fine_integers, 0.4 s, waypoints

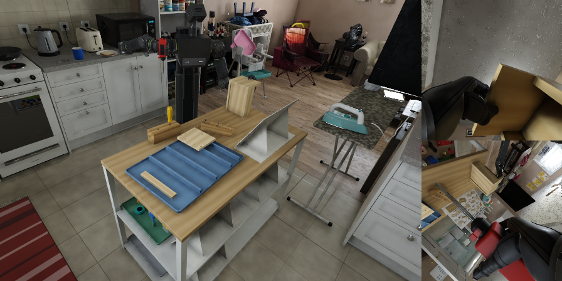R 487 -288 1218, 100 5 -4, -5 99 -10, 31, tips 13 -3 105, 21 44 100, 4 38 100, -12 40 99, -24 48 90. L 523 311 1021, 82 -55 16, 13 -11 -99, 8, tips 13 -35 101, 21 -55 106, 5 -55 106, -9 -36 47, -18 -35 43. Base. Camera 2029 -510 1646, -77 29 -57, 30 95 7
48689,-28841,121785,-1197,16101,-440,3143,1326,-277,10549,2128,4438,9986,383,3814,9991,-1209,3979,9883,-2369,4781,8950,52254,31103,102138,-8046,14651,-17462,757,1262,-3491,10146,2051,-5488,10650,497,-5528,10619,-854,-3584,4673,-1823,-3477,4299,0,0,0

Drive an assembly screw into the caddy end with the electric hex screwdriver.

48716,-28783,121851,-1229,16121,-363,1659,967,2284,10781,1633,3156,9276,461,3145,9477,-854,3157,9324,-2025,4152,8651,52281,31172,102242,-8051,14724,-17467,0,1917,-6828,7700,1554,-2629,9305,399,-2887,9181,-807,-3450,4792,-1769,-3402,4366,-10,39,2
